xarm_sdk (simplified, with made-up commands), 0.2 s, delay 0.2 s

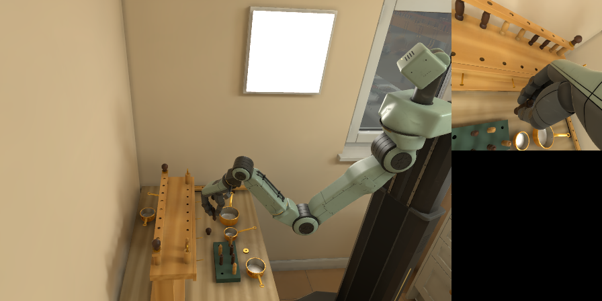R 602 -309 269, -9 5 -99, 55 -83 -9, 4, tips 19 45 148, 31 68 149, 8 69 149, -14 52 67. Base. Camera 1056 593 1147, -41 -76 -51, -89 45 5
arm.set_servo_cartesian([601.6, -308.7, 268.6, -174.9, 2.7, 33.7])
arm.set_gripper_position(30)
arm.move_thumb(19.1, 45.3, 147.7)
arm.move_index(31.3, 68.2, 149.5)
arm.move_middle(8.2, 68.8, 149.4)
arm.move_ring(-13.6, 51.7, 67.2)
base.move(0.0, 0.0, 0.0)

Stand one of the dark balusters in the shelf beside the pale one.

arm.set_servo_cartesian([687.5, -265.8, 318.2, -176.8, 1.1, 45.4])
arm.set_gripper_position(0)
arm.move_thumb(20.1, 56.3, 144.4)
arm.move_index(29.3, 61.6, 147.5)
arm.move_middle(8.2, 63.5, 147.1)
arm.move_ring(-13.5, 50.9, 67.8)
